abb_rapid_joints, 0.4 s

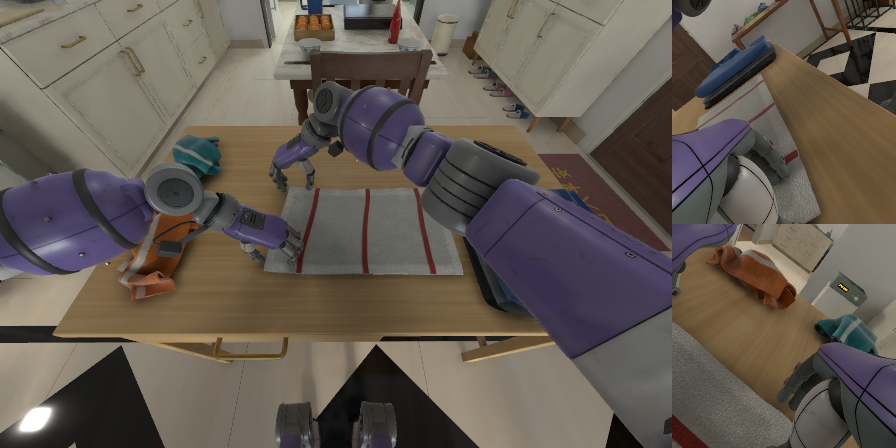R joints 103 0 -71 41 94 -66 -59, 602 102 793, 0 0 -100, 0 100 0, 47, tips 15 16 124, 21 77 126, 4 78 126, -12 78 121. L joints 84 60 -70 116 93 -56 -45, 408 127 776, 1 -1 -100, 0 100 -1, 47, tips 15 -16 124, 21 -78 125, 4 -78 125, -13 -78 122. Torso joints 346. Base. Head 0 54. Camera 182 0 1215, 58 0 -81, 0 -100 0
T_ROB_R: MoveAbsJ [102.7,-0.5,-71.0,41.0,94.1,-65.6,-58.8], vmax, fine, tool0;
T_ROB_R: g_MoveTo 46.6;
T_ROB_R: Set_thumb [14.7,16.0,124.5];
T_ROB_R: Set_index [21.0,77.5,125.8];
T_ROB_R: Set_middle [3.8,77.7,125.9];
T_ROB_R: Set_ring [-12.5,77.9,121.2];
T_ROB_L: MoveAbsJ [83.9,59.5,-70.3,115.5,92.6,-56.1,-45.2], vmax, fine, tool0;
T_ROB_L: g_MoveTo 47.1;
T_ROB_L: Set_thumb [15.3,-16.0,124.5];
T_ROB_L: Set_index [21.0,-78.0,125.3];
T_ROB_L: Set_middle [4.5,-78.3,125.1];
T_ROB_L: Set_ring [-12.5,-77.8,121.6];
Set_torso [345.9];
Set_base [0.0,0.0,0.0];
Set_head [0.0,54.5];

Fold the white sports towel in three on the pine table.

T_ROB_R: MoveAbsJ [102.6,-0.8,-71.1,40.6,93.9,-65.3,-58.8], vmax, fine, tool0;
T_ROB_R: g_MoveTo 46.9;
T_ROB_R: Set_thumb [14.8,15.7,124.4];
T_ROB_R: Set_index [21.0,76.9,125.8];
T_ROB_R: Set_middle [3.9,77.4,125.9];
T_ROB_R: Set_ring [-12.4,77.2,121.3];
T_ROB_L: MoveAbsJ [83.8,59.4,-70.5,115.4,92.1,-56.0,-44.9], vmax, fine, tool0;
T_ROB_L: g_MoveTo 47.7;
T_ROB_L: Set_thumb [15.0,-16.1,124.5];
T_ROB_L: Set_index [20.7,-78.5,125.2];
T_ROB_L: Set_middle [3.5,-78.2,125.1];
T_ROB_L: Set_ring [-12.4,-77.2,121.7];
Set_base [0.0,-0.1,0.0];
